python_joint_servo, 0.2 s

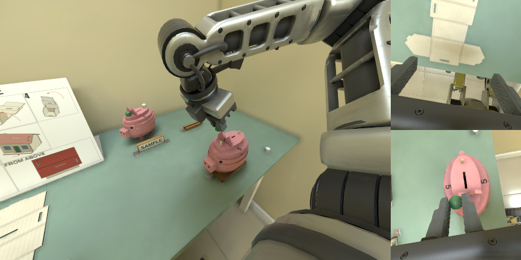R joints 144 45 -121 129 -70 106 153, 319 -271 180, 7 -53 -84, -99 -10 -2, 19. L joints 149 52 -115 115 131 -98 58, 320 211 242, 0 0 -100, 0 -100 0, 110. Torso joints 237. Base. Head -35 35. Camera 112 -50 368, 67 -47 -57, -57 -82 0
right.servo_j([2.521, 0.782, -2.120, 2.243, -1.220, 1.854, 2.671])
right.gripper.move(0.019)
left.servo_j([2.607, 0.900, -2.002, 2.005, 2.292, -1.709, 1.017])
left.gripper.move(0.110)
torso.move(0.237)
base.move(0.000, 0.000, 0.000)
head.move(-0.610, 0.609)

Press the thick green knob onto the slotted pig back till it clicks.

right.servo_j([2.514, 0.773, -2.131, 2.277, -1.172, 1.842, 2.763])
right.gripper.move(0.000)
left.servo_j([2.607, 0.902, -2.003, 2.007, 2.291, -1.707, 1.018])
torso.move(0.238)
head.move(-0.609, 0.609)
